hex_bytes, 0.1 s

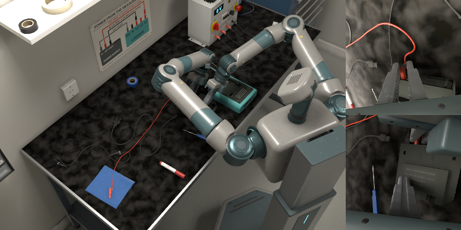R 111 1441 1229, -44 85 -28, 57 51 65, 0. L 35 1481 1298, -36 84 -42, 55 55 63, 15. Base. Camera 1501, -2 77 63, 100 3 0

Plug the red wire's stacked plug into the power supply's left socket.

800800800800800800FFF8058007F97F880B7FBEB5800800800
